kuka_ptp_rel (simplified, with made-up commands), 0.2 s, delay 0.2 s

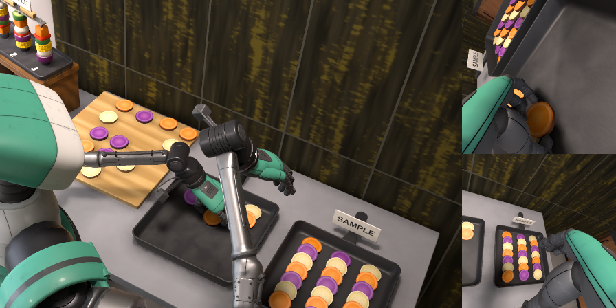R joints 102 52 -61 117 -103 103 -120, 436 -156 396, 0 0 -100, 100 0 0, 96, tips 15 -12 123, 21 106 124, 4 106 125, -13 107 122, -28 104 102. L joints 32 28 -37 96 44 -65 -33, 523 90 14, 22 14 -97, -45 89 3, 35, tips 14 -13 116, 15 -81 117, 6 -45 63, -10 -41 56, -22 -42 51. Torso joints 319. Base. Camera -120 -788 1278, 44 58 -68, 85 -52 10

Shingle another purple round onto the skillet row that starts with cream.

L: GRIP(39.6)
L: SET_thumb({thumb_x -0.5, thumb_y 0.7, thumb_z -1.0})
L: SET_index({index_x 0.0, index_y -2.1, index_z -1.1})
L: SET_middle({middle_x 0.0, middle_y 1.4, middle_z 3.0})
L: SET_ring({ring_x 0.0, ring_y -1.6, ring_z 1.7})
L: SET_little({little_x 0.0, little_y 0.3, little_z 3.2})
